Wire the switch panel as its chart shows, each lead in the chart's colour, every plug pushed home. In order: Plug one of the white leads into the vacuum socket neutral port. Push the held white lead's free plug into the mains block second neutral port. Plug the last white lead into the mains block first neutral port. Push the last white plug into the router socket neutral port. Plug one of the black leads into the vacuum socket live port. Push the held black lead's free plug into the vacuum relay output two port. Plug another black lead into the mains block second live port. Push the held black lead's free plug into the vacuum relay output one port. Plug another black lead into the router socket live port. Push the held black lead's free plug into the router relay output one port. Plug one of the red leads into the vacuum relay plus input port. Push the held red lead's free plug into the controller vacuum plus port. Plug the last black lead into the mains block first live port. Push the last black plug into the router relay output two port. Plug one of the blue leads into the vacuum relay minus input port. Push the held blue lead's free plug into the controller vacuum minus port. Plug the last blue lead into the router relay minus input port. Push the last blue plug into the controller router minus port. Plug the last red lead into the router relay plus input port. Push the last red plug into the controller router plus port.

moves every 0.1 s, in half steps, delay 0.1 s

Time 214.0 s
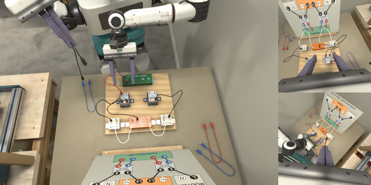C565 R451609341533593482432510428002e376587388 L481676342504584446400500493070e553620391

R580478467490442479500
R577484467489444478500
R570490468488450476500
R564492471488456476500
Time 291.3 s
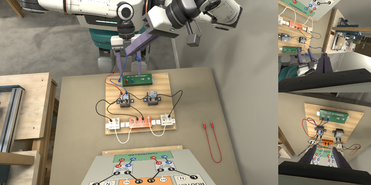C565 R488676352504584446600500507070e413600385 L490615339430571494437435458002e577619380

hold
hold
hold
hold
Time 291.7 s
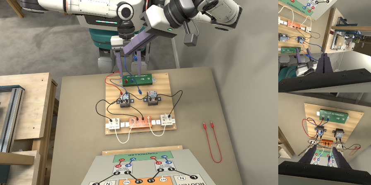C565 R488676352504584446600500507070e413600385 L489615340430571495437434458002e577619379

hold
hold
hold
hold
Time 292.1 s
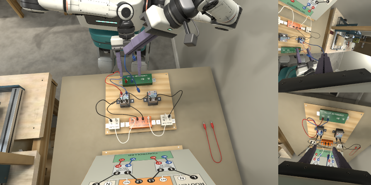C565 R488676352504584446600500507070e413600385 L489615340430571495437434458002e577619379

hold
hold
hold
hold
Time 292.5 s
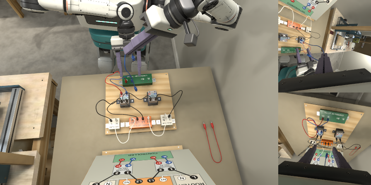C565 R488676352504584446600500507070e413600385 L489615340430571495437434458002e577619379

hold
hold
hold
hold
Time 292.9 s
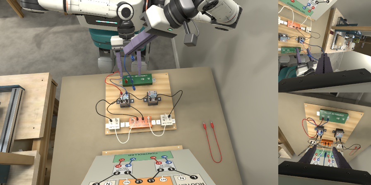C565 R488676352504584446600500507070e413600385 L489615340430571495437434458002e577619379

hold
hold
hold
hold
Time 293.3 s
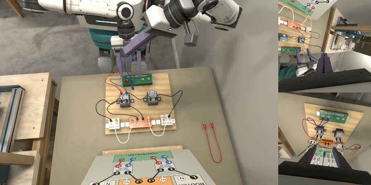C565 R488676352504584446600500507070e413600385 L489615340430571495437434458002e577619379

hold
hold
hold
hold
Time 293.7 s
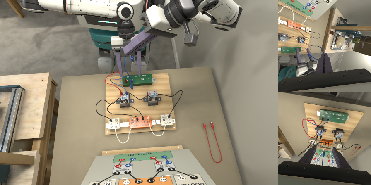C565 R488676352504584446600500507070e413600385 L489615340430571495437434458002e577619379

hold
hold
hold
hold
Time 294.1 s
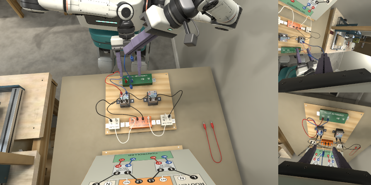C565 R488676352504584446600500507070e413600385 L489615340430571495437434458002e577619379

hold
hold
hold
R503504479498500501470
R503506458498500501464
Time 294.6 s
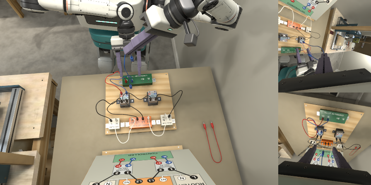C565 R488676352504584446600500507070e413601384 L489615340430571495437434458002e577619379

R504508449
R502506451499500498500
R503504455
R503504463
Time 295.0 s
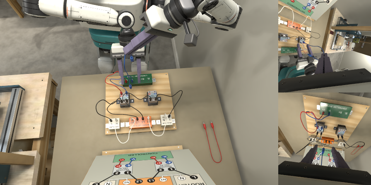C565 R489677341504584445600500507040e413604382 L489615340430571495437434458002e577619379

R501502480
R501500492
hold
R500500500500500500466
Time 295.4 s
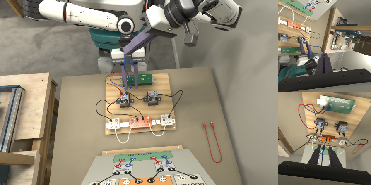C565 R489678337504583445600500507034e414605381 L489615340430571495437434458002e577619380

hold
hold
hold
hold
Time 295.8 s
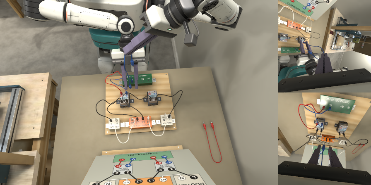C565 R489678337504583445600500507034e414605381 L489615340430571495437434458002e577619379

hold
hold
hold
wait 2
B500500501
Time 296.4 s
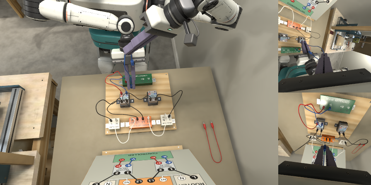C565 R489678337504583445600500507010e414605381 L489615340430571495437434458002e577619379

R498500501 B500500502
R497500500 L497500500500502500500 B500500504
R496500498 L494500500 B500500506
R493500498500502500500 L493500498500502500500 B500500508
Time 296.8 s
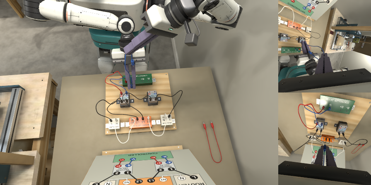C565 R490678337504583445600500508010e414605380 L490615340430571495437435458002e578619380

R490500498 L492500497 B500500510
R487500498500504500500 L489500496500502500500 B500500512
R485500497500504500500 L486500496500504500500 B500500514
R482500497500504500500 L483500496500506500500 B500500516
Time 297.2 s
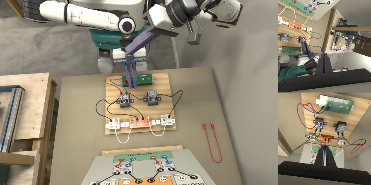C565 R491678337505583445600500509010e414605379 L491615340430571493438435457002e578618382

R480500496500506500500 L479500497500506500500 B500500517
R476500494500506500500 L478500496500506500500 B500500518
R474500494500506500500 L475500495498506501500 B500500520
R472500495500508500500 L474500494498506501500 B500500521
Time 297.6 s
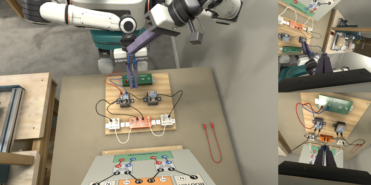C565 R492678338506583445599500511010e415605375 L492615340430571493438434457002e578617386

R471500494500508503500 L471500494500508500500 B500500522
R469500492500508503500 L469500492501508502500 B500500522
R467500492500510500500 L468500493500508500500 B500500523
R465500493500510500500 L468498493500508500500 B500500524
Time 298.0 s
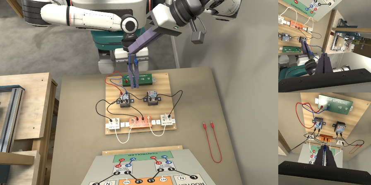C565 R493678338505583445599501511010e416604373 L493615340430571492439434456002e578616388

R465500493500508500500 L465498493500508500500 B500500524
R467500492500508500500e477490504 L465500490498508501500 B500500524
R464500492500510500500 L465502490498510501500 B500500523
R464500492500510500500 L465500493500510500500 B500500523
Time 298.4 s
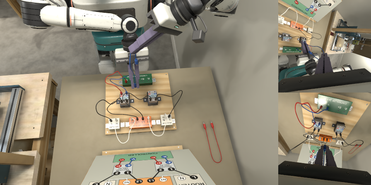C565 R494678338506583445599500511010e417603369 L493615340430571492439434456002e577615392

R464500492500510500500 L465500493500510500500 B500500523
R464500492500510500500 L464500492500508500500 B500500522
R465500493501508502500 L467500492500508500500 B500500521
R467500492501508502500 L468500493500508500500 B500500520
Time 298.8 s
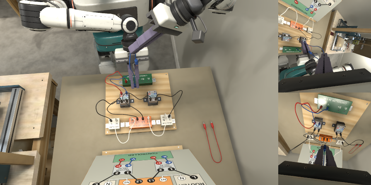C565 R493678338506583445599500511010e417602365 L493615341430571492439434456002e574613395

R468500493500510500500 L469500492500508500500 B500500519
R469500495500508500500 L471500494500508500500 B500500518
R471500494500508500500 L472500495500508500500 B500500516
R474500494500508500500 L474500494500506500500 B500500514
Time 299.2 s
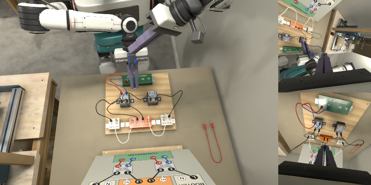C565 R493678338506583445599500510010e418601362 L492615340430571493438435457002e571613396

R476500494500506500500 L476500494500506500500 B500500512
R478500496500506500500 L478498496498506501500 B500500511
R480500496 L480500496498504501500 B500500509
R483500496500504500500 L483500496500504500500 B500500507
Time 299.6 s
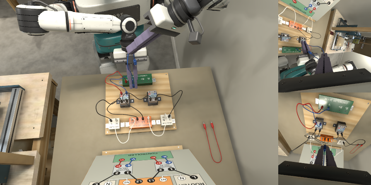C565 R492678338505583445600500509010e417601361 L491615340430571493438434457002e569612397

R486500496500504500500 L486500496 B500500505
R489502499 L487500498500504500500
R492500499501502502500 L493500498
R493500498 L493500498
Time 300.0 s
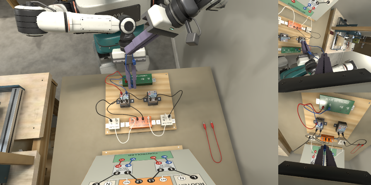C565 R490678337504583445600500508010e416601360 L490615340430571494437434458002e567612396

R495500497500502500500
hold
L500500500
hold
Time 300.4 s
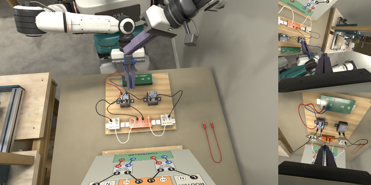C565 R489678337504583445600500507010e416601360 L489615340430571494437434458002e567612396

hold
hold
hold
hold
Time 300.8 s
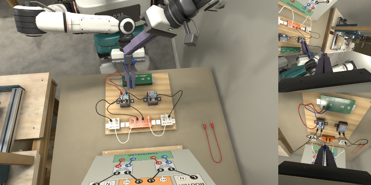C565 R489678337504583445600500507010e416601360 L489615340430571494437434458002e567612396

hold
hold
hold
hold
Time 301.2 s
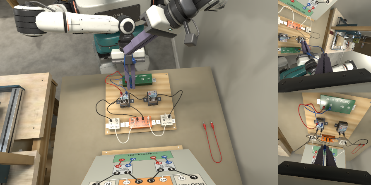C565 R489678337504583445600500507010e416601360 L489615340430571494437434458002e567612396

hold
hold
hold
R522506507 L518522506500502500500
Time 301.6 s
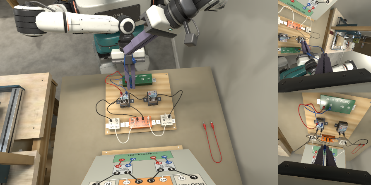C565 R489678337504583445600500507010e416601360 L489615340430571494437434458002e567612396

R548514516 L539544514500504500500
R576520527 L562556520500508500500
R591524532 L575560525502510499500
R595534534502500499500 L576564527502514499500
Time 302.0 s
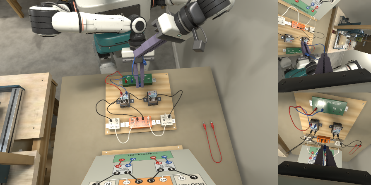C565 R504682342503584445600501507010e432603361 L501626344429571497435434461002e578621400

R588546532 L570568526502518499500
R564566522 L550580518502524499500e525540507
R536582511 L526588509502530499500
R513582502 L508582503502530499500
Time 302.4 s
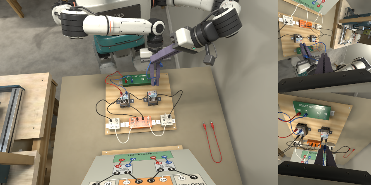C565 R518696347503584446600501507010e449612364 L512643348430571510430434473002e584631402

R503572500e520528496 L503572500502526499500
R498552501e514518498 L500552500500516500500
R498534501 L500536500500506500500
R498518501 L500518500
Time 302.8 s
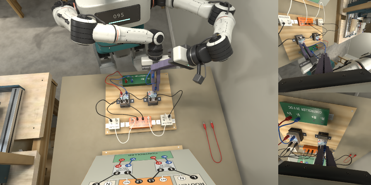C565 R518707347504584446600500507010e452616363 L512655348432571520427434482002e583636399

hold
hold
hold
hold
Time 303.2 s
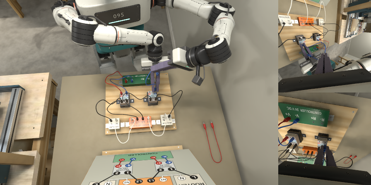C565 R518709347504584446600500507010e452617363 L512656348432571519427435482002e584637399

hold
hold
hold
hold
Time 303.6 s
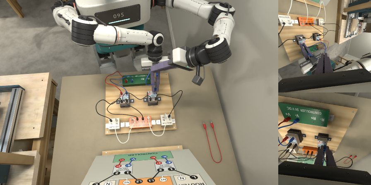C565 R518708347504584446600500507010e452617363 L512656348432571519427435482002e584637399

hold
hold
R502506499
R502510499503500500500
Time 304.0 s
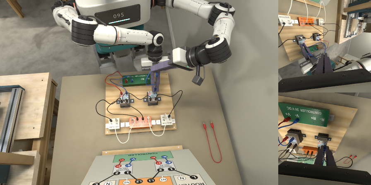C565 R518709347504584446600500507010e452617363 L512656348432571519427435482002e584637399

R500512500
R500512500
R500512500
R502514499
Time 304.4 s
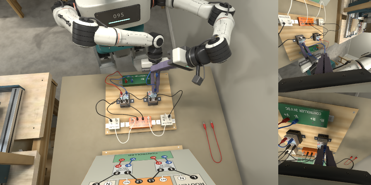C565 R518711347504584447600500507010e453619362 L512656348432571519427435482002e584637399

R500516500e500514494
R502516499e499520490
R502518499e498522489
R502520499e499522490
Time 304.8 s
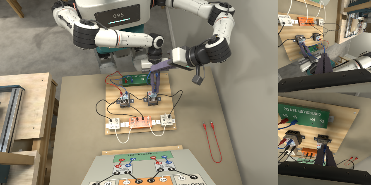C565 R518712347504584446600500507010e453621361 L512656348432571519427435482002e584637399

R502524499e501520492
R502522499 L502500499
hold
hold
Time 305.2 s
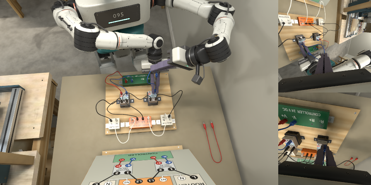C565 R518713347504584446600500507010e453623360 L512656348432571519427435482002e584637399

R502502499
hold
R502502499500500500500
hold
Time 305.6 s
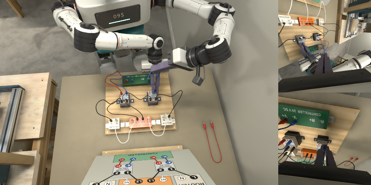C565 R518713347503585447600500507010e453623360 L512656348432571520427434482002e584637399

hold
hold
hold
R502500499500500500510
R502498499500500500508
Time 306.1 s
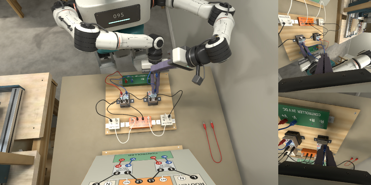C565 R518713347503584446600501507010e453623360 L512656348432571519427435482002e584637399

hold
hold
hold
R500498503
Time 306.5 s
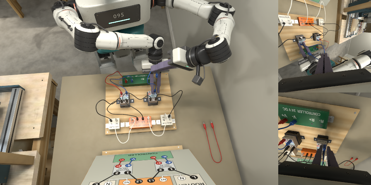C565 R518713347503584446600501507018e453623360 L512656348432571519427435482002e584637399

R498482513
R497464524
R495450531 L499500496500496500500
R495442536502500499500 L498500489500492500500
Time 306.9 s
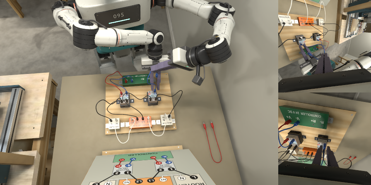C565 R518708351503584446600500507018e452620361 L512656348432571519427434482002e584637399

R491424545504500499500 L497500484500488500500
R487410549504500502540 L496498480500486500500
R484404546503500500540 L494498481499486498500
R483410536500500500540 L496500483497486500500
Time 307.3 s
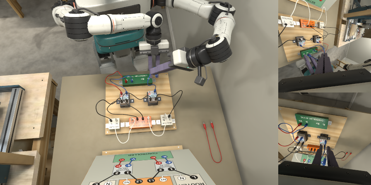C565 R515687361504585448600499507018e447609365 L511656344431571512429435474002e584637400

R483428520496500501540 L498500486498488501500
R487448506494500502527 L498498489501492502500
R492474499
R499492498 L499500498500498500500
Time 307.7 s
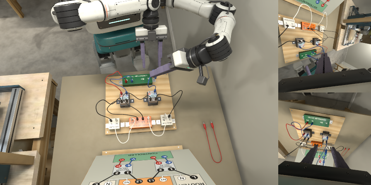C565 R512676364504584446600500508060e444603367 L511656341430571508431434470002e584637400

hold
hold
hold
hold
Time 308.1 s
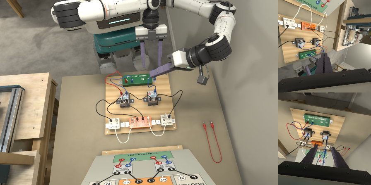C565 R512675364504584446600500508060e444603367 L511656341430571507431434470002e585637401

hold
hold
hold
hold
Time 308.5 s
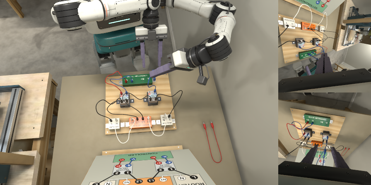C565 R512676364504584446600500507060e444603367 L511656341430571507431434470002e585637401

R507512478505500493474
R513522457509500486468
R514524446511502488500
R512520447508500491500
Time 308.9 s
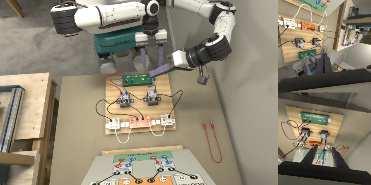C565 R514679358509586450600494507060e441606364 L511656341430571507431434470002e585637401

R509514452
R504510459500500497500
R502504475
hold
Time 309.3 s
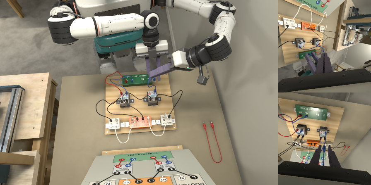C565 R516682348511587452599491507028e438610358 L511656341430571507431434470002e585637401

L500500500
R501500502500500500472
hold
hold
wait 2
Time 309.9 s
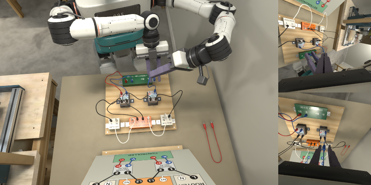C565 R516682348511587452599491507018e438610358 L511656341430571507431434470002e585637401

hold
hold
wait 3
R495506512498500501500 L512518511520494493500
R491512526497500503500 L524538522541488486500
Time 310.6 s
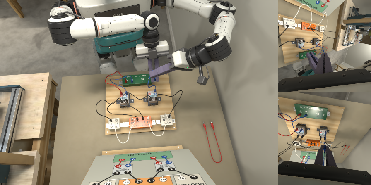C565 R516682349511587452599491506011e438610359 L512657342431572510430438465002e584637400

R489516539495500504500 L530554535555482478500
R487522549495500507500 L534564545564480473500
R483528557494500508500 L535574549564478471500e493508492
R483538557494500508500 L532578549559480470500e495514491
